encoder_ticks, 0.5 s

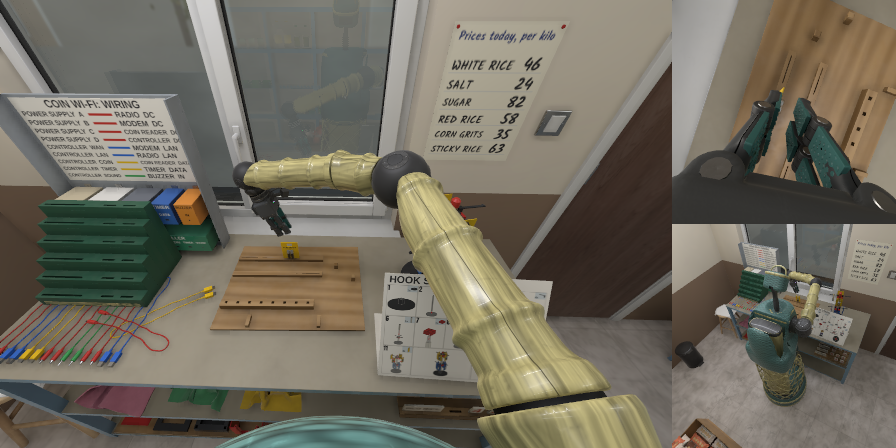R joints 99 -7 68 62 -81 -91 152, 821 205 191, 4 -34 -94, -100 -6 -2, 18. Torso joints 657. Base. Camera 136 2 771, 78 1 -63, 1 -100 0
3175,1966,2818,2748,1128,1013,3780,18,657,0,0,2048

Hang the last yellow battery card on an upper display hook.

3141,1943,2802,2703,1121,1034,3798,18,657,0,0,2048
